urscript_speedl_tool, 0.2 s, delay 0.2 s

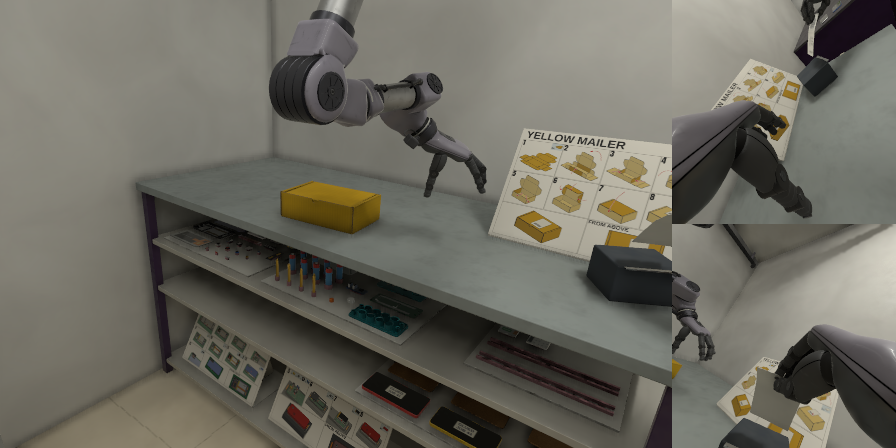R 587 213 671, -30 46 84, 6 -87 50, 0, tips 15 40 124, 21 52 124, 5 51 126, -11 52 121, -28 49 109. L 274 252 947, 18 97 16, -98 17 6, 96, tips 15 12 123, 26 -105 124, 5 -106 125, -16 -106 122, -40 -102 103. Base. Camera 406, 1 34 94, 100 -3 0

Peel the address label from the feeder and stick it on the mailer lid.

speedl(in_tool([0.000, 0.000, 0.000, 0.00, 0.00, 0.00]), a=5) # right
rq_move(255) # right
set_thumb([0.000, 0.000, 0.000]) # right
set_index([0.000, 0.000, 0.000]) # right
set_middle([0.000, 0.000, 0.000]) # right
set_ring([0.000, 0.000, 0.000]) # right
set_little([0.000, 0.000, 0.000]) # right
speedl(in_tool([0.000, 0.000, 0.000, 0.00, 0.00, 0.00]), a=5) # left
rq_move(0) # left
set_thumb([0.000, 0.000, 0.000]) # left
set_index([0.000, 0.000, 0.000]) # left
set_middle([0.000, 0.000, 0.000]) # left
set_ring([0.000, 0.000, 0.000]) # left
set_little([0.000, 0.000, 0.000]) # left
set_base([-0.037, 0.102, 0.00])
